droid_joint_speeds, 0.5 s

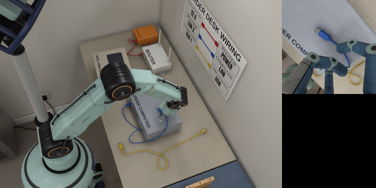R joints -1 35 97 24 50 59, 496 86 140, -9 31 -95, 25 -91 -32, 33, tips 0 25 104, 21 12 133, -21 12 133. Torso joints 304. Base. Camera 154 -513 1308, 19 52 -83, 94 -33 1

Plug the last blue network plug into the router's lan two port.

[-0.08, 0.08, 0.00, 0.01, -0.11, 0.07, 0.75, 0.000, 0.002, 0.003, 0.000, 0.000, 0.000, 0.000, 0.000, 0.000, 0.000, 0.000, 0.000, 0.000]
